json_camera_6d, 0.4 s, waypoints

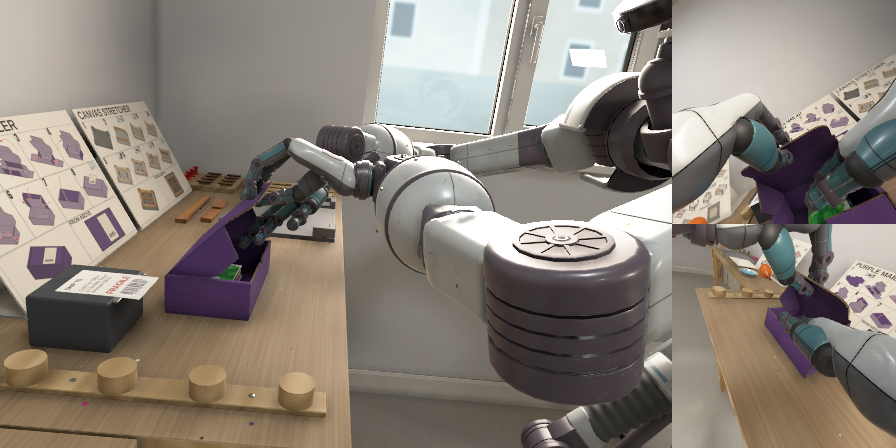R -62 52 973, 0 100 3, -74 2 -67, 36, tips 73 128 92, 38 178 119, 7 190 126. L -132 -54 845, -84 51 19, 54 81 21, 0, tips 22 -46 153, 31 -64 154, 6 -64 154. Base. Camera 1227, 10 -95 -28
{"right": {"position": [-0.062, 0.052, 0.973], "rotation": [0.670, 0.027, -0.742, -0.743, 0.021, -0.669], "gripper": 0.036, "thumb": [0.073, 0.128, 0.092], "index": [0.038, 0.178, 0.119], "middle": [0.007, 0.190, 0.126]}, "left": {"position": [-0.132, -0.054, 0.845], "rotation": [0.050, -0.284, 0.958, 0.542, 0.813, 0.212], "gripper": 0.000, "thumb": [0.022, -0.046, 0.153], "index": [0.031, -0.064, 0.154], "middle": [0.006, -0.064, 0.154]}, "base": [0.000, 0.000, 0.000]}

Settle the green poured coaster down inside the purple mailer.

{"right": {"position": [-0.095, 0.091, 0.947], "rotation": [0.665, 0.025, -0.746, -0.747, 0.006, -0.665], "gripper": 0.035, "thumb": [0.073, 0.128, 0.092], "index": [0.038, 0.178, 0.119], "middle": [0.007, 0.190, 0.126]}, "left": {"position": [-0.132, -0.054, 0.845], "rotation": [0.050, -0.283, 0.958, 0.543, 0.813, 0.212], "gripper": 0.000, "thumb": [0.024, -0.062, 0.147], "index": [0.030, -0.053, 0.150], "middle": [0.007, -0.058, 0.151]}, "base": [0.000, 0.000, 0.000]}
